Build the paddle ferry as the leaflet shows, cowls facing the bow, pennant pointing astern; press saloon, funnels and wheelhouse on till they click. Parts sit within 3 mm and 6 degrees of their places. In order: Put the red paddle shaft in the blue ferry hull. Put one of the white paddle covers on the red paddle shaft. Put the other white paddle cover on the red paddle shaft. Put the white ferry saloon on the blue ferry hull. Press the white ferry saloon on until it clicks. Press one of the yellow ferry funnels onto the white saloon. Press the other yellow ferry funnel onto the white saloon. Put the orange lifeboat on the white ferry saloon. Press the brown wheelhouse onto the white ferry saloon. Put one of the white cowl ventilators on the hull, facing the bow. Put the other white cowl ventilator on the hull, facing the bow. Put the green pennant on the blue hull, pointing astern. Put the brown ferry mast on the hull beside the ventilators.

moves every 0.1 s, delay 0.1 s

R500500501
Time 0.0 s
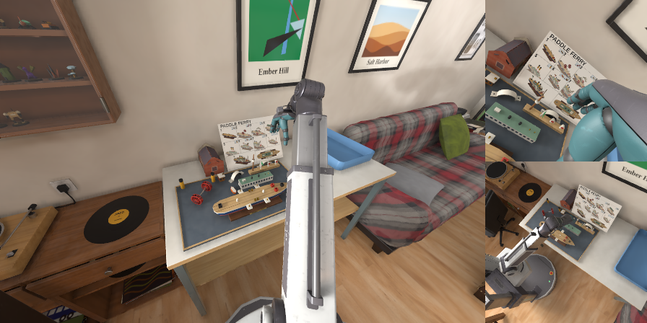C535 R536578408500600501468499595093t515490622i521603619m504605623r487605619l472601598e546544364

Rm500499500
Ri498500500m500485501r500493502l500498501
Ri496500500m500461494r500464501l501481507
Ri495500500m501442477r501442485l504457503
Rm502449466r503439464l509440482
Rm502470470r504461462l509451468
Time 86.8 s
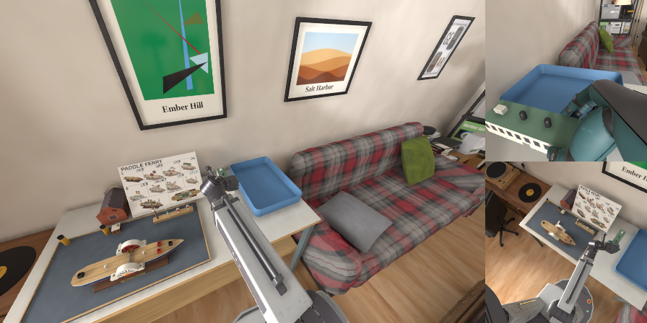C536 R481654410476576560593500537044t515516622i521574623m504575623r488574619l472591603e481620346

R547501501500520500500
R547501499500519500500
R548502497499519499500
R548502495499520499500
R548501495500520500500
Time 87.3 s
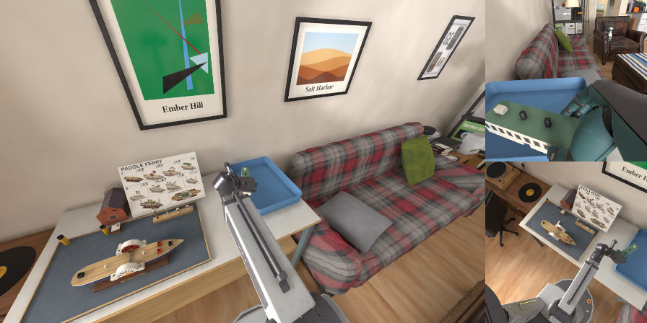C536 R510654409500577564600500499044t515516622i521574623m504575623r488574619l472591603e492620352

R546501496500520500500
R544502498499520499500
R541502505499520499500
R538502511499520500500
R537502514500520500500
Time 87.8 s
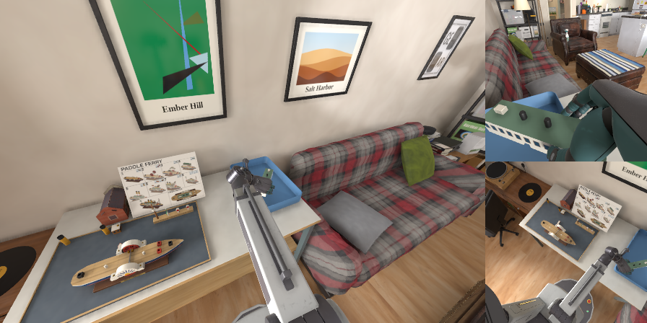C536 R533654410523577560593501463044t515516622i521574623m504575623r488574619l472591603e502620364

R537501514500519499500
R538501514500519499500
R538501514500520500500
R537501514500520500500
R537501514499519500500
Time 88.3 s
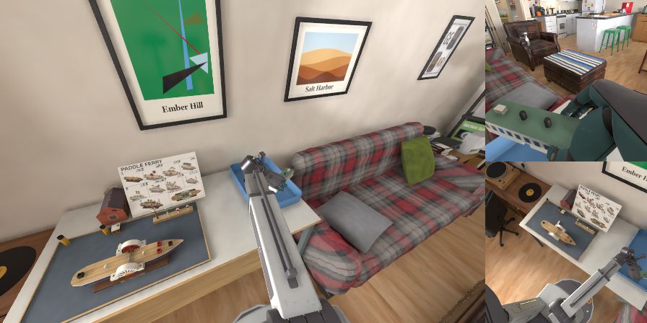C536 R554654416543577548574501433044t515516622i521574623m504575623r488574619l472591603e514620385

R539502514499519500500
R541504514500519499500
R542508515500519499500
R540510514500517500500
R532509512500513500500
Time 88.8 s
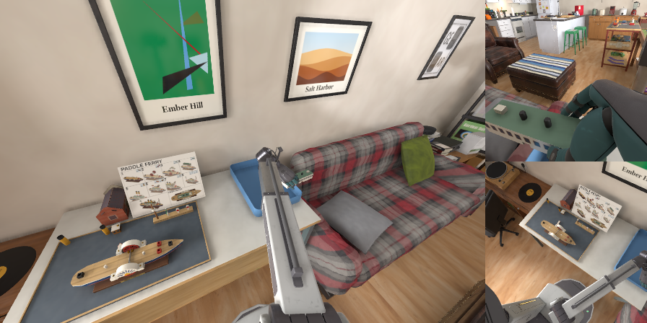C536 R576657423556577530547500412044t515516622i521574623m504575623r488574619l472591603e532623407

R522507508500509499500m500497499
R511503504
hold
hold
R499500500
